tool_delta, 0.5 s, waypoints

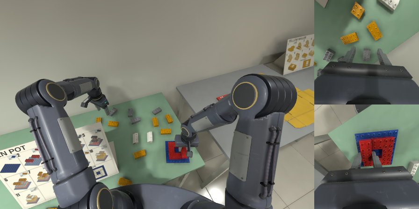R 147 716 315, 0 100 0, -100 0 0, 30. L -344 666 545, 0 100 0, -87 0 49, 66. Base. Camera 758, 0 74 67, 100 0 0

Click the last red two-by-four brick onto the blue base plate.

R498502517500500500470 L500500500 B500500500
